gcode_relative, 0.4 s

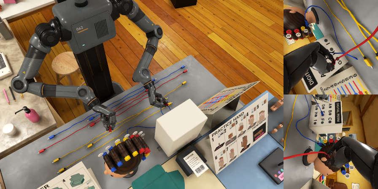R 571 -183 197, 66 -34 -66, 60 78 20, 0, tips 15 37 123, 24 58 125, 6 45 64, -14 43 56. L 584 173 118, 65 63 -43, -56 78 28, 0, tips 14 -36 123, 24 -56 125, 6 -45 63, -14 -42 56. Camera 1031 -274 1196, -45 29 -84, 56 83 -1

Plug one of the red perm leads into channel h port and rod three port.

T1 G91 G1 X46.1 Y78.1 Z2.4 A0.1 B0.0 C15.8 S0.0
T2 G91 G1 X44.2 Y-35.5 Z-43.8 A4.6 B7.6 C-10.8 S0.6
T2 M100 (thumb) -2.6 0.2 0.1
T2 M100 (ring) -0.1 -0.9 -0.3
